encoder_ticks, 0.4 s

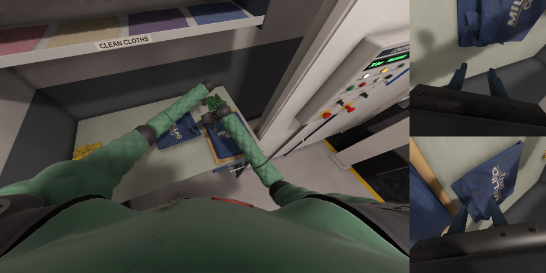R joints 15 16 -31 104 48 -77 21, 680 25 924, 14 63 -76, -30 76 57, 44. L joints 45 9 -53 67 3 -111 50, 888 111 925, 11 63 -77, -31 76 57, 44. Torso joints 920. Base. Head 0 58. Camera 133 0 1664, 52 0 -85, 0 -100 0
2214,2228,1699,3231,2598,1175,2284,44,2559,2148,1446,2809,2082,786,2617,44,920,0,0,2048,2047,2708

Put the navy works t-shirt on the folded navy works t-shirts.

2217,2222,1682,3235,2569,1170,2299,44,2545,2165,1459,2839,2089,793,2619,44,920,0,0,2048,2046,2707
